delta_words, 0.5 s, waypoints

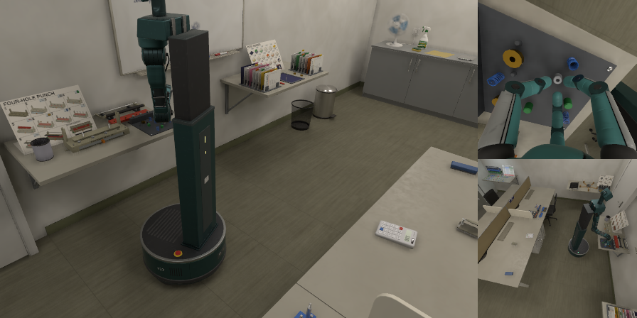R -472 924 1998, 0 100 1, 62 1 -78, 24, tips 0 -20 152, 18 10 152, -17 10 152. Base. Camera 950, 1 52 86, 100 -2 0

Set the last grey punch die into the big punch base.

R down 6 tipaway 0 close 9t500505500i496497500m504498500 B500500500
